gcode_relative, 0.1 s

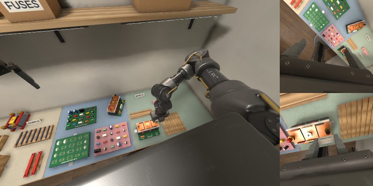R 321 -231 149, 0 0 -100, -9 -100 0, 43. L 420 290 559, 0 0 -100, 50 -87 0, 110. Base. Head -20 52. Camera 120 -26 795, 58 -21 -79, -34 -94 0

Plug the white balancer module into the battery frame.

T1 G91 G1 X-11.6 Y13.3 Z-12.4 A0.0 B0.0 C0.0 S32.8
